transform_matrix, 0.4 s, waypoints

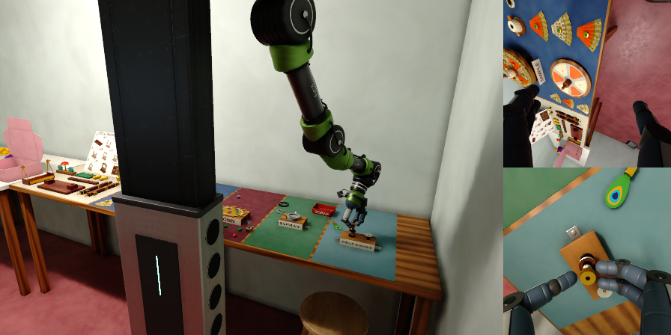R 472 -417 874, 1 0 -100, 88 -47 1, 23, tips 0 -21 129, 12 19 131, -12 20 130. L 282 427 1048, 33 34 -88, -94 6 -33, 126, tips 0 75 145, 12 -74 147, -12 -74 147. Base. Camera -689 -454 1441, 89 36 -29, 38 -93 0
right matrix: 0.469 0.883 0.008 0.472 0.883 -0.469 -0.001 -0.417 0.002 0.008 -1.000 0.874; gripper: 0.023; thumb: 0.000 -0.021 0.129; index: 0.012 0.019 0.131; middle: -0.012 0.020 0.130
left matrix: 0.059 -0.941 0.333 0.282 -0.937 0.062 0.344 0.427 -0.344 -0.332 -0.878 1.048; gripper: 0.126; thumb: 0.000 0.075 0.145; index: 0.012 -0.074 0.147; middle: -0.012 -0.074 0.147
base: 0.000 0.000 0.000

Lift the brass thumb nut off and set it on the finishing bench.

right matrix: 0.998 0.060 0.005 0.472 0.060 -0.998 -0.002 -0.416 0.004 0.003 -1.000 0.875; gripper: 0.024; index: 0.012 0.020 0.131; middle: -0.012 0.020 0.131
left matrix: 0.059 -0.941 0.332 0.282 -0.937 0.062 0.344 0.427 -0.344 -0.332 -0.878 1.048
